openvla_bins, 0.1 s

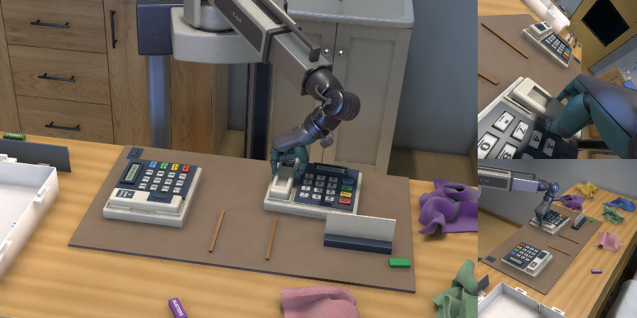R 115 32 1728, -4 83 55, -97 -17 18, 17, tips 15 21 122, 15 74 123, 7 32 69, -8 28 64, -17 31 56. Base. Camera 1025, 3 -84 -54

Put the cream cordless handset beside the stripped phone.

128 128 128 128 128 128 51 128 122 129 128 134 128 128 128 128 127 128 129 128 128 128 128 128 128
